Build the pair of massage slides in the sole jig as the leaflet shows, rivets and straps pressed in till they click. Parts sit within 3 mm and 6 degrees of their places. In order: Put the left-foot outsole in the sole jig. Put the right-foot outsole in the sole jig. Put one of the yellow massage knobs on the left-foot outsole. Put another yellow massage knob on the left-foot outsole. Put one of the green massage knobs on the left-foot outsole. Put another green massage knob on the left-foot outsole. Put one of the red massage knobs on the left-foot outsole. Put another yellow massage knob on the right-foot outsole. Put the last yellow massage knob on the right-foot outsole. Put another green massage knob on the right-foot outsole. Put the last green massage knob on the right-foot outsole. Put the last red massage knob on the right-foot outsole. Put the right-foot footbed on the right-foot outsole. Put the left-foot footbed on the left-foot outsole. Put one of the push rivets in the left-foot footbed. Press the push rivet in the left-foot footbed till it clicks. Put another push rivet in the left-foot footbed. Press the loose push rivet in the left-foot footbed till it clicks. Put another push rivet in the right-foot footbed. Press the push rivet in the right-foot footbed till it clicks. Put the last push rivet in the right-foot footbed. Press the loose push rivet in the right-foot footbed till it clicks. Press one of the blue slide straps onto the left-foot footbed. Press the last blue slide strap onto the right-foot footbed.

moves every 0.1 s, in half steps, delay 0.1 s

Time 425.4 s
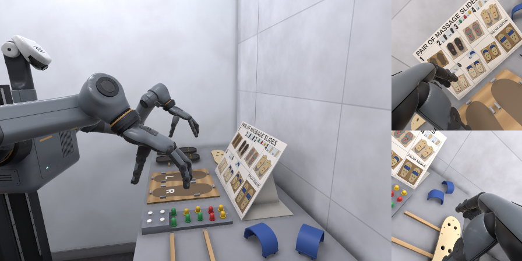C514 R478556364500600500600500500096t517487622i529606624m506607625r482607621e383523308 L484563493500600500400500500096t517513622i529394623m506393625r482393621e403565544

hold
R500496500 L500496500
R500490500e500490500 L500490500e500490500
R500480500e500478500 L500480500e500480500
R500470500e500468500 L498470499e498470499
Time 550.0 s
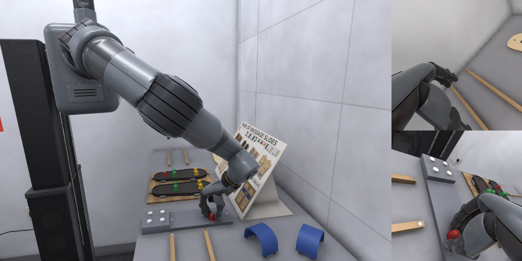C514 R511614411500600500421500561021t517528624i525565625m506565625r487540567e488513345 L462578555500600500486500401096t517512622i529394624m506393625r487460567e406469565

Rt500506500i499493500m500495500
Rt500506500i499493500m500495500
Rm500495500
Rt500501499i500498499m500497500
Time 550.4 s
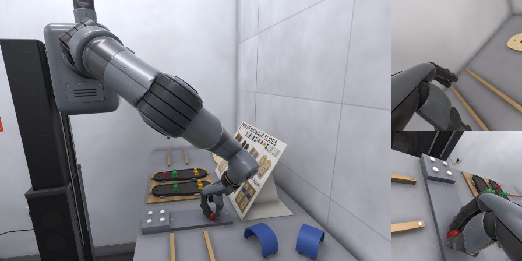C514 R511614411500600500421500561010t517533624i525559626m506560625r487540567e488513345 L462578555500600500486500401096t517512622i529394624m506393625r487460567e406469565

Rt501508497i500495498m500497498r500500499
Rt502515495i499492497m500496497r500500497
Rt502517495i499491497m500495497
Rt501513496i499492497m500496498r500500497
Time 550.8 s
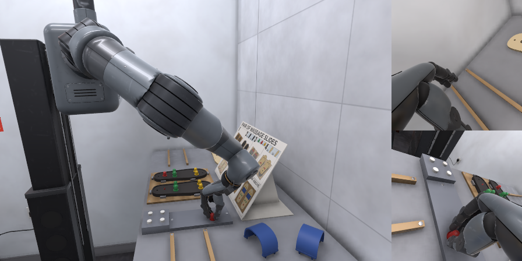C514 R511614411500600500421500561008t517534624i524558625m506558625r487540566e488513345 L462578555500600500486500401096t517512622i529394624m506393625r487460567e406469565

Rr500500497
Rm500495498r500500497
Rt502513496r500500497
R500496500r500500497
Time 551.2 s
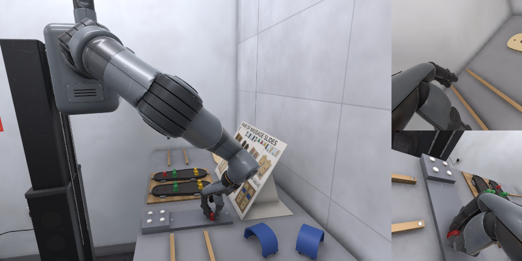C514 R511614411500600500421500561007t516535624i524558625m506559624r487540562e488513345 L462578555500600500486500401096t517512622i529394624m506393625r487460567e406469565

R500480500
R497460501r500501497
R482448516500496500500t502514495i499491497m500494497
R465444535500490500500e509476495
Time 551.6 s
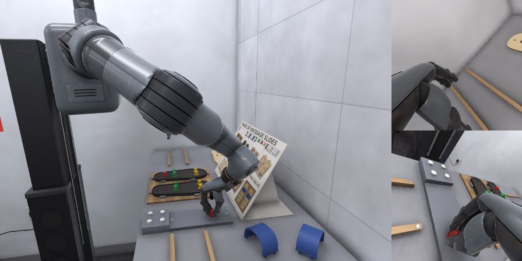C514 R510609411500600500421500561007t517535624i524558625m506559624r487541559e488510343 L462578555500600500486500401096t517512622i529394624m506393625r487460567e406469565

R451458553500484500500t502515495r500501499e514486508
R438476567500480500500r500502499e516504522
R432490571500480500500
R434496572500480500500
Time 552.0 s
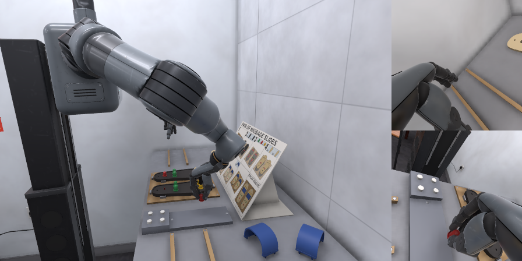C514 R500600422500600500415500552007t517535623i524558625m506558624r487542557e490508344 L462578555500600500486500401096t517512622i529394624m506393625r487460567e406469565

R432498571500478500500
R432498573500478500500
R432500573502480501500
R432500573502480501500
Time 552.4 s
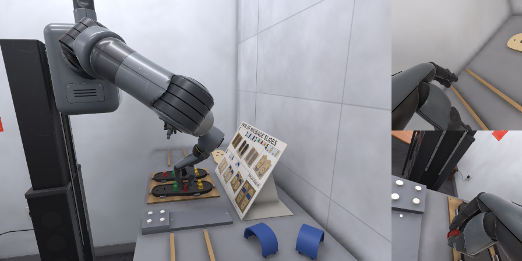C514 R488600436500600500408500539007t517535623i524558625m506558624r486543556e494514355 L462578555500600500486500401096t517512622i529394624m506393625r487460567e406469565

R434502572500478500500e511524575
R435506570500480500500
R440516563500482500500
R449526552501484498500t502516495i499490496m500493497
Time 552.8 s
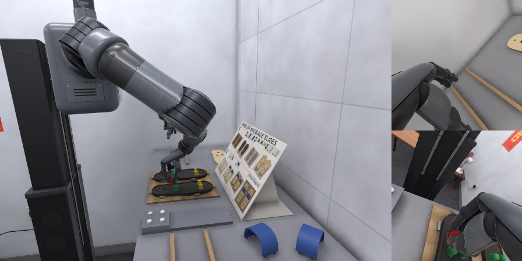C514 R473601453500600500403500524007t517535623i524558625m506558624r486543556e496521371 L462578555500600500486500401096t517512622i529394624m506393625r487460567e406468565

R469530532503490499500
R486530513502496501500
R497518503
hold
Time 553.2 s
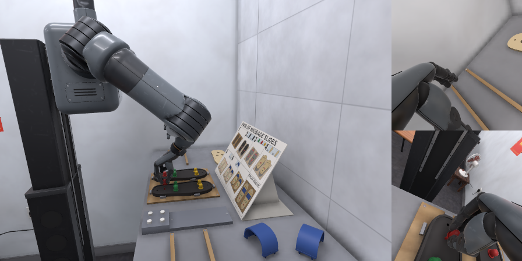C514 R464607463500600500401500514007t517535624i524558625m506558624r486543556e494526382 L462578555500600500486500401096t517512622i529394624m506393625r487460567e406468565

hold
hold
R500500500
R499504497
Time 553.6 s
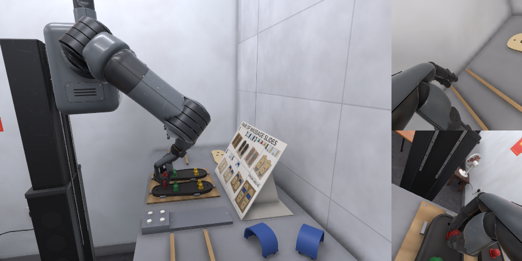C514 R464608463500600500401500514007t517535624i524558625m506558624r486543556e494526382 L462578555500600500486500401096t517512622i529394624m506393625r487460567e406468565

R499510497
R499512497
R498510499
R500510500
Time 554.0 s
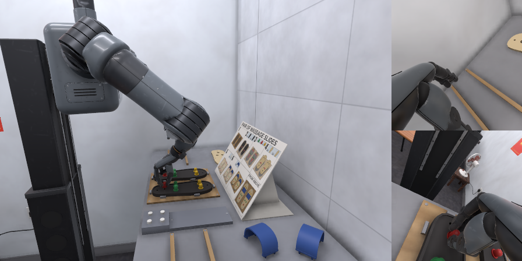C514 R464610462500600500401500514007t517535624i524558625m506558624r486543556e493527382 L462578555500600500486500401096t517512622i529394624m506393625r487460567e406468565

R500512500
R500512500
R500508500
hold
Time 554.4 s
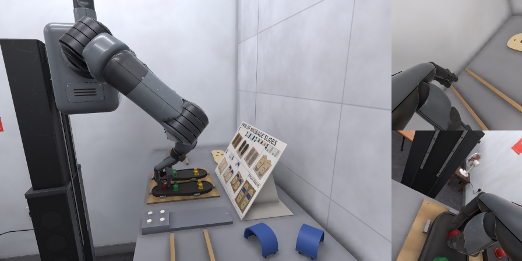C514 R464612463500600500401500514007t517535624i524558625m506558624r486543556e492528383 L462578555500600500486500401096t517512622i529394624m506393625r487460567e406468565

hold
Rt502513496i499492498m500495498
Rt501505499i500497499m500498499
Rt500499500i500501500m500501500
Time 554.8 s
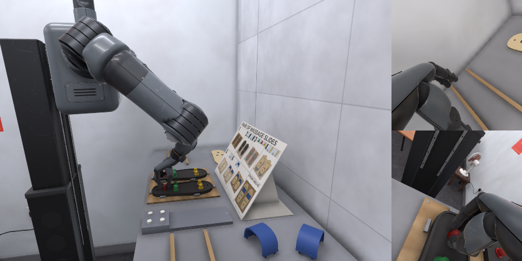C514 R464612463500600500401500514007t517535624i524558625m506558624r486543556e492528383 L462578555500600500486500401096t517512622i529394624m506393625r487460567e406468565

Rt500499500m500501500
Rt500498500i500502500m500502500
Rt500498500i500502500m500502500
Rt500495500i501506500m500505500r500499501
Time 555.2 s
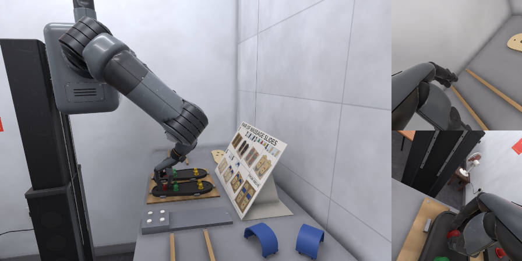C514 R464612463500600500401500514011t517533624i525560625m506560624r486543556e492528383 L462578555500600500486500401096t517512622i529394624m506393625r487460567e406468565

Rt500496500m500505500r500499505
Rm500503500r500497506
Ri500501500r500498507
Rr500499505
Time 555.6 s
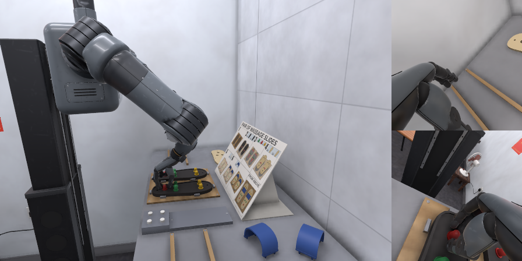C514 R464612463500600500401500514021t516528624i525566625m506565624r487541561e492528383 L462578555500600500486500401096t517512622i529394624m506393625r487460567e406468565

R500498500r500500504
R500496500
R501482498r500500502
R502466496
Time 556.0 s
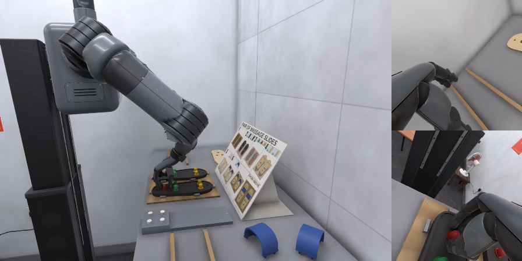C514 R464612463500600500401500514021t516528624i525565625m506565624r487540566e492528383 L462578555500600500486500401096t517512622i529394624m506393625r487460567e406468565

R505448489
R506434476
R510430461
R515432450
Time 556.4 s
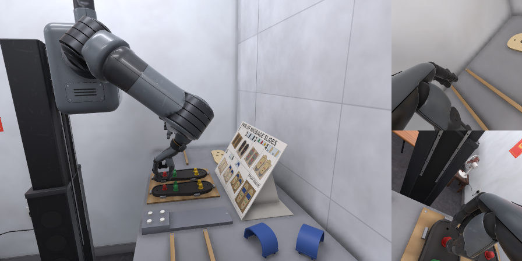C514 R465601460500600500401500514021t516528624i525565625m506565624r487540567e495523377 L462578555500600500486500401096t517512622i529394624m506393625r487460567e406468565

R517440444e516456444
R515454445
R512482462
R507508479
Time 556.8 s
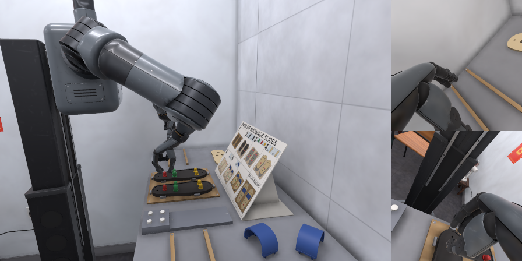C514 R468587448500600501401500515021t516528624i525565625m506565624r487540567e498514364 L462578555500600500486500401096t517512622i529394624m506393625r487460567e406469565

R501512492
hold
hold
R501500498
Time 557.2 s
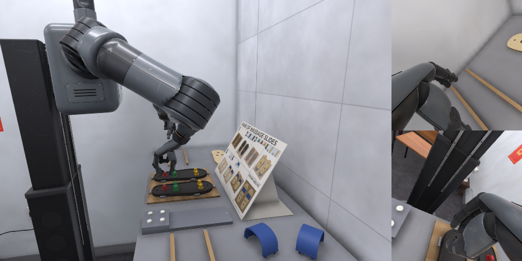C514 R469589446500600500401500515021t516528624i525565625m506565624r487540567e497514362 L462578555500600500486500401096t517512622i529394624m506393625r487460567e406469565

R502500496t500499500i500501500m500502500
R505502485500504500500t500493500i501507500m500507500
R509504469500512500500t500488500i501512500m500513500
R514506454500518500500t500484500i502516500m500516500
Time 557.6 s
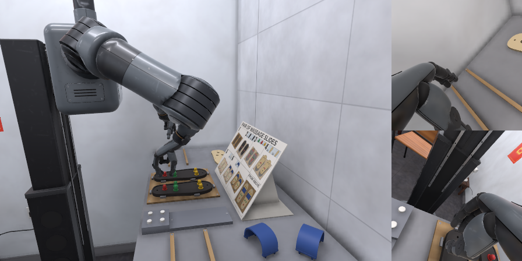C514 R469589444500600500401500516024t516527624i525567625m506567624r487540567e497514361 L462578555500600500486500401096t517512622i529394624m506393625r487460567e406469565

R517506440500520500500t500482500i502518500m500518500
R521508431500524500500t500481500i502518500m500518500
R523510427500526500500t500481500i502518500m500518500
R522510424499526502500t501482498i501513500m500518500
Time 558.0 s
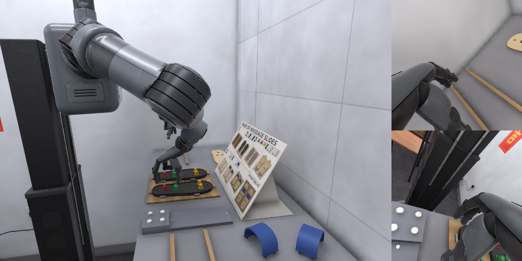C514 R473591430500600500406500534071t516503624i528591625m506591625r487540567e492509347 L462578555500600500486500401096t517512622i529394624m506393625r487460567e406469565

R523510421499528502500t501487498i501509499m500514500
R525510422502528501500i501507498m500508500
R525510422502528501500
R523510421500528500500
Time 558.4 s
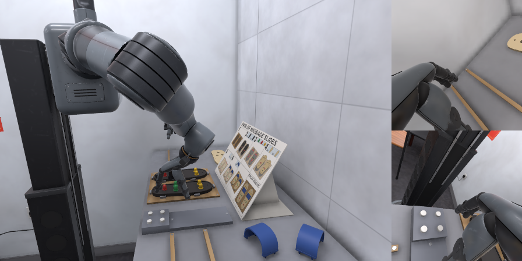C514 R478593414499600501414499551096t517489622i529603625m506607625r487540567e482499332 L462578555500600500486500401096t517512622i529394624m506393625r487460567e406469565

R523510421500528500500e467448466
R525510422499528502500
R525510422499528502500
R523510421500528500500
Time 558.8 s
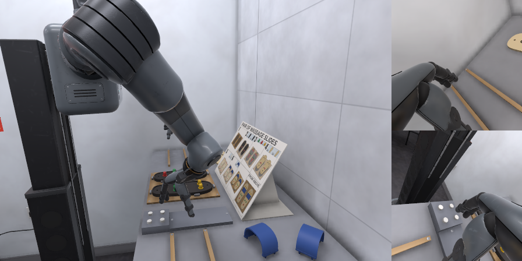C514 R483595397499600501427499568096t517487622i529605624m506607625r487540567e474488324 L462578555500600500486500401096t517512622i529394624m506393625r487460567e406469565

R523510421500528500500
R523510421501526503500
R525510422502526501500
R525510422500528500500
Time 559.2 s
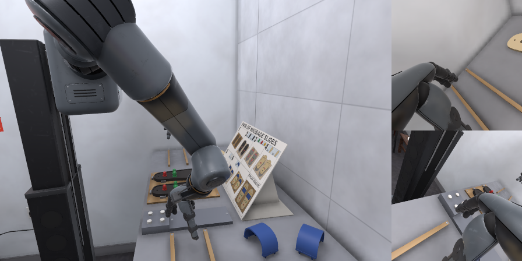C514 R488597377499600502445497583096t517487622i529606624m506607625r487540567e467481320 L462578555500600500486500401096t517512622i529394624m506393625r487460567e406469565

R523510421499528502500
R523512421499528502500
R523512421500528500500
R522514424502526501500
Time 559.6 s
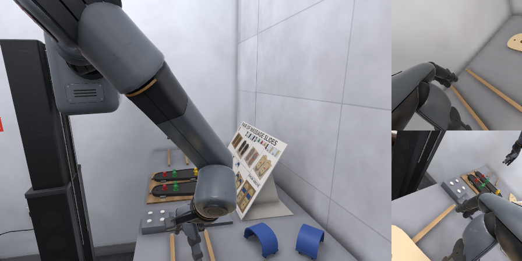C514 R493599359499600502464497593096t517487622i529606624m506607625r487540567e464478319 L462578555500600500486500401096t517512622i529394624m506393625r487460567e406469565

R520518428502524501500
R520524439500522500500
R515526450500518500500
R510526467500512500500e507522503
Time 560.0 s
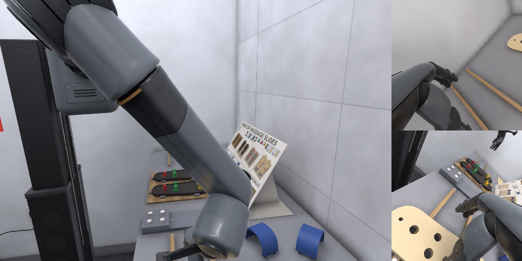C514 R497603346500600504480496598096t517487622i529606624m506607625r487540567e463480318 L462578555500600500486500401096t517512622i529394624m506393625r487460567e406469565

R506526481500508500500
R503516493
R499506497
hold
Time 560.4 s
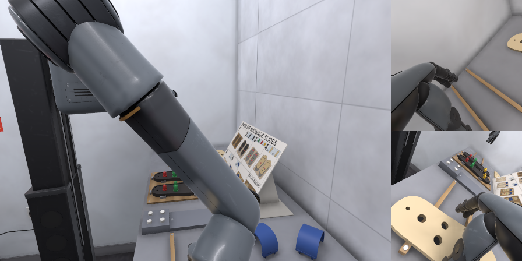C514 R499608341500600504487496599096t517487622i529606624m506607625r487540567e464485319 L462578555500600500486500401096t517512622i529394624m506393625r487460567e406468565

hold
hold
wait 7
R498516504
R498532506
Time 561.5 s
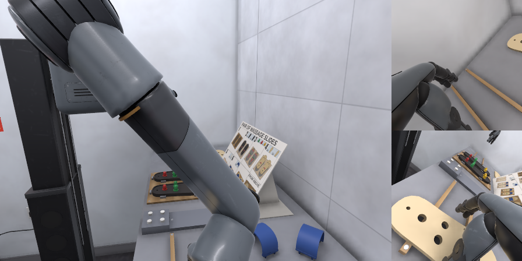C514 R499608341500600504487496599096t517487622i529606624m506607625r487540567e464485319 L462578555500600500486500401096t517512622i529394624m506393625r487460567e406468565

R499536502
R500530500
R498516499e494516499
hold
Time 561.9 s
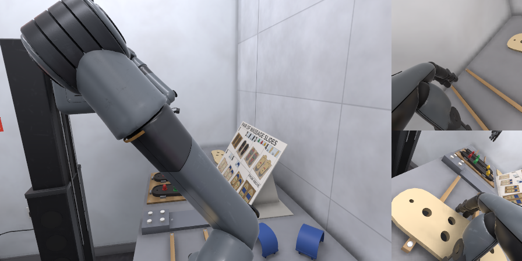C514 R498615341500600504487496599096t517487622i529606624m506607625r487540567e465491320 L462578555500600500486500401096t517512622i529394624m506393625r487460567e406468565

hold
hold
hold
Rt500507502i500498501m500498500
Rt500513502i499493501m500493500
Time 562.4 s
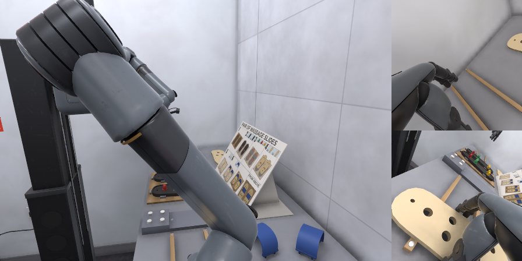C514 R498615341500600504487496599096t517487622i529606624m506607625r487540567e464492319 L462578555500600500486500401096t517512622i529394624m506393625r487460567e406469565

Rt500515502i499488501m500488500
Rt500503501i499492501m500489500
Rt500504501i500499501m500501500
Rt500511502i500499501m500500501r500500498
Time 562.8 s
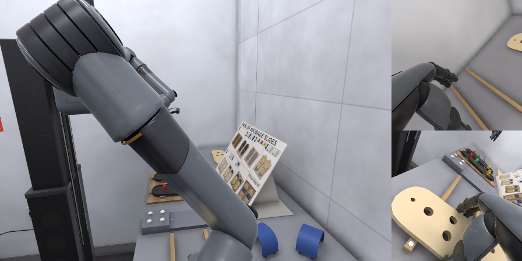C514 R498615341500600504487496599091t517493623i528599624m506601624r487540567e464492319 L462578555500600500486500401096t517512622i529394624m506393625r487460567e406469565

Rt501518503i500497501m500499501r500500497
Rt500515502i500494501m500495500
Rt501513502i499492502m500493500r500500497
Rr500500497
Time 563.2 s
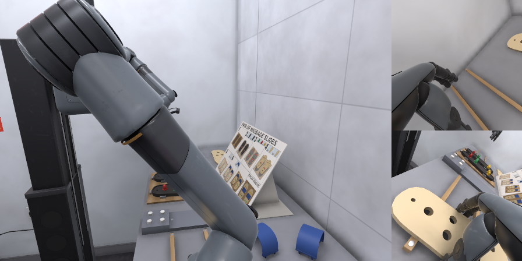C514 R498615341500600504487496599091t517496624i529602624m506604625r487540564e464492319 L462578555500600500486500401096t517512622i529394624m506393625r487460567e406469565

Rt501512502
Rr500500497
R499482502
R500460504
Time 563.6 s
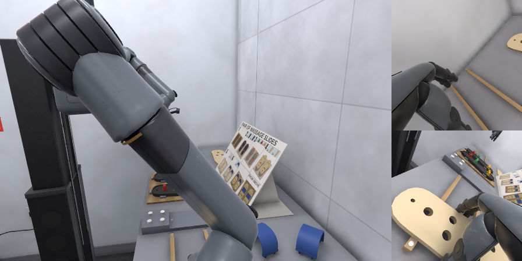C514 R498615341500600504487496599091t517495624i529602625m506603624r487541561e464492319 L462578555500600500486500401096t517512622i529394624m506393625r487460567e406469565

R498440521r500501497
R492430544
R487440571
R483462591
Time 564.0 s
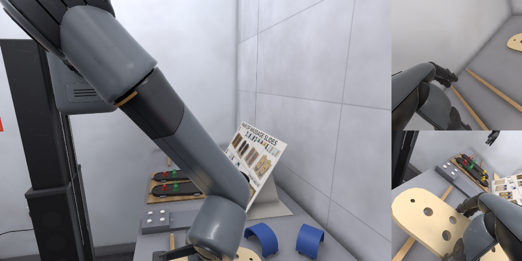C514 R497602348500600503487497599091t517495624i529602625m506603624r487541557e462480318 L462578555500600500486500401096t517512622i529394624m506393625r487460567e406469565

R482482603500502500500r500501499
R483492606
R481498605
R481500605
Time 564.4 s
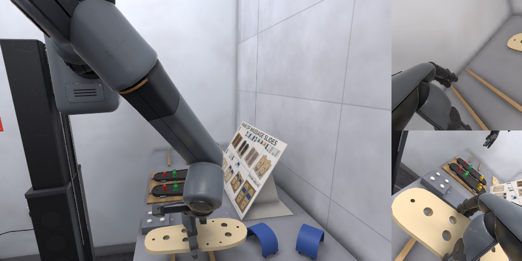C514 R494599368500600503488497599091t517495624i529602625m506603624r486542557e462476318 L462578555500600500486500401096t517512622i529394624m506393625r487460567e406469565

R482498608503500499500e526524511
R483498606
R483498604
R482498603
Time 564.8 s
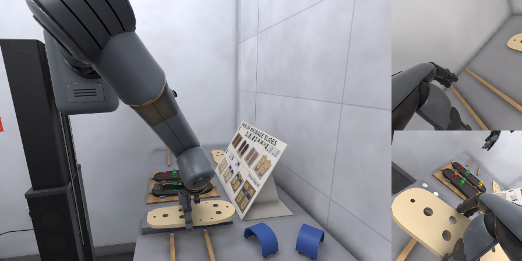C514 R490599394500600504487496599091t517495624i529602625m506603624r486542556e467482320 L462578555500600500486500401096t517512622i529394624m506393625r487460567e406469565

R481496605503502499500
R480496607
R482498603
R484500602501502498500
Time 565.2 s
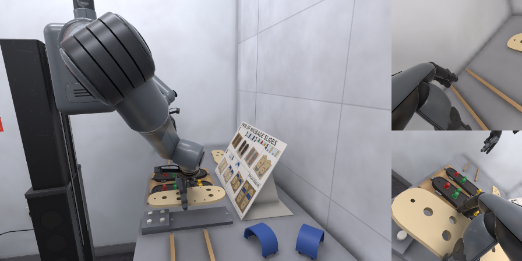C514 R486598418499600505487495599091t517495624i529602625m506603624r486542556e472495324 L462578555500600500486500401096t517512622i529394624m506393625r487460567e406469565

R483500604
R483500604501502498500
R483500604
R483502606
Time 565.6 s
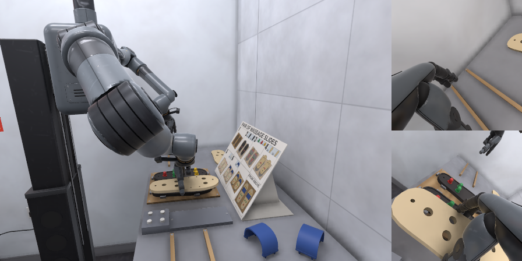C514 R483599441500600505488495599091t517495624i529602625m506603624r486542556e472516333 L462578555500600500486500401096t517512622i529394624m506393625r487460567e406469565

R483512599
R484524587503502499500
R490532559t502512502
R494536530
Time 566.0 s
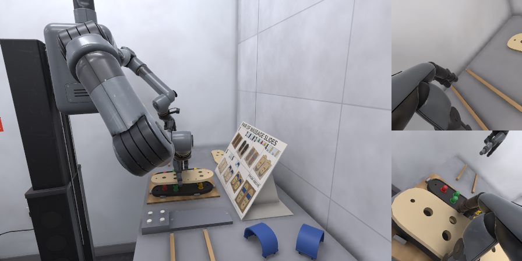C514 R480603462500600505489495599091t517495624i529602625m506603624r486542556e473532349 L462578555500600500486500401096t517512622i529394624m506393625r487460567e406469565

R496526509
R498510499
hold
hold
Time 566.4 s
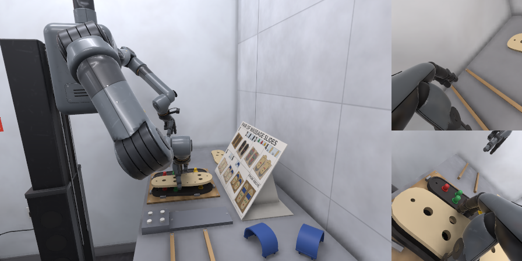C514 R479607464500600505489495599091t518495624i529602625m506603624r486542556e472536353 L462578555500600500486500401096t517512622i529394624m506393625r487460567e406469565

hold
R500504500497498501500
R500508500495496502500
R502510501
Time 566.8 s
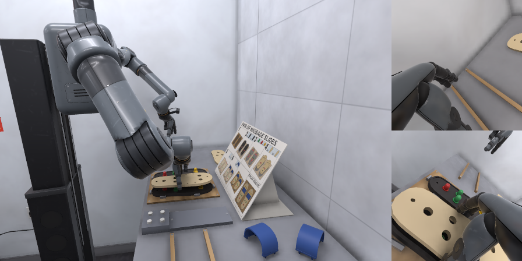C514 R479608464500600505488495599091t518495624i529602625m506603624r486542556e473536354 L462578555500600500486500401096t517512622i529394624m506393625r487460567e406469565

R500510500497498501500
R500510500
R500510500
R500512500t500512502m500494501
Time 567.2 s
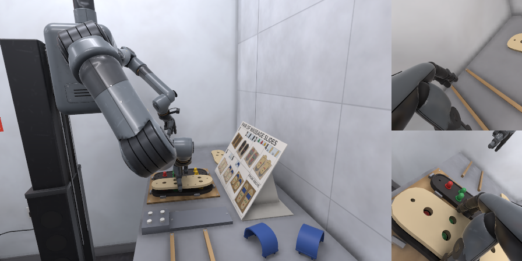C514 R479610464499600502487498599091t518495624i529602625m506603624r486542556e474536355 L462578555500600500486500401096t517512622i529394624m506393625r487460567e406469565

R498512499
R498510499
R500510500
R500510500
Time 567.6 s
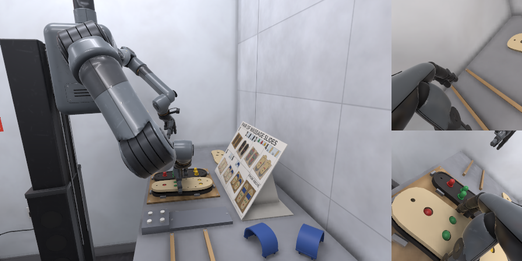C514 R479613464499600502487498599091t517495624i529601625m506603625r486542556e474536356 L462578555500600500486500401096t517512622i529394624m506393625r487460567e406469565

R500510500
R500510500
hold
hold
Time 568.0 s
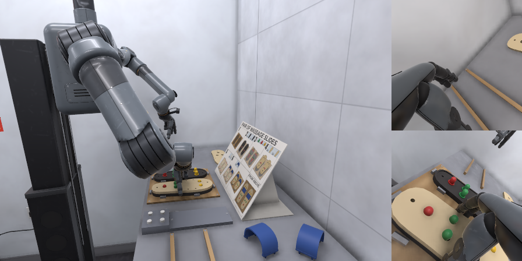C514 R479615464499600503487497599091t517495624i529601625m506602625r486542556e473537357 L462578555500600500486500401096t517512622i529394624m506393625r487460567e406469565

Rt500511502i500494502m500495501
Rt500504501i500498501m500498501
Rt500499500i500500501m500501500
Rt500499500i500501500
Rt500499500i500501500m500502500
Rt500499500i500502500m500502500
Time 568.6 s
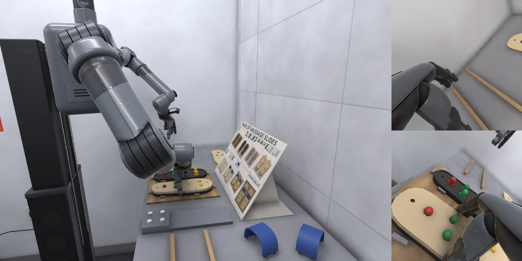C514 R479615464499600503487497599095t517492623i529603624m506604625r486542556e473537357 L462578555500600500486500401096t517512622i529394624m506393625r487460567e406469565

Rt500496499i500503499m500502500r500500501
Rt500495499m500502500r500499505
hold
Rr500499505
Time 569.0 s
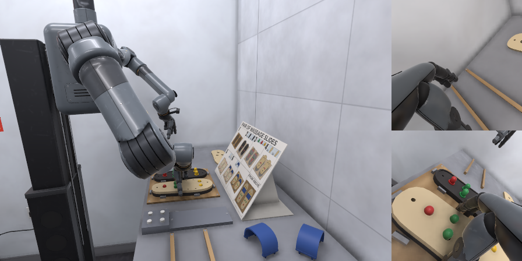C514 R479615464499600502487498599096t517489623i529606623m506606625r487542558e473537357 L462578555500600500486500401096t517512622i529394624m506393625r487460567e406469565

Rt500499500r500499505
Rr500499505
hold
hold
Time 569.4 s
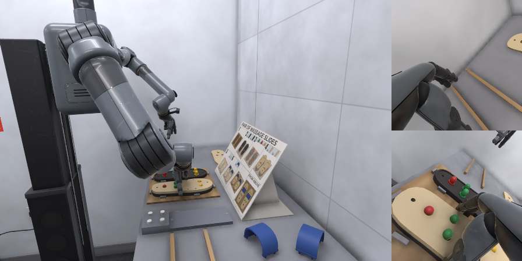C514 R479615464499600502487498599096t517486622i529607623m506607625r487540565e473537357 L462578555500600500486500401096t517512622i529394624m506393625r487460567e406469565

Rr500500501
R500498500
hold
R501496498
R501492498
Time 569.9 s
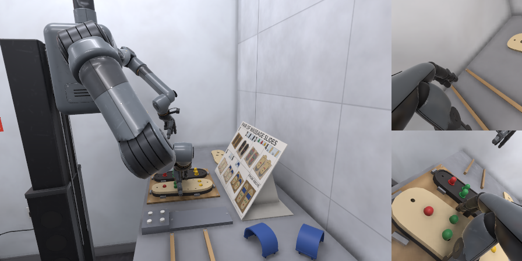C514 R479615464499600502487498599096t517487622i529607623m506607625r487540567e473537357 L462578555500600500486500401096t517512622i529394624m506393625r487460567e406469565

R501478498
R501460494
R506444476500498500500
R514434452500494500500
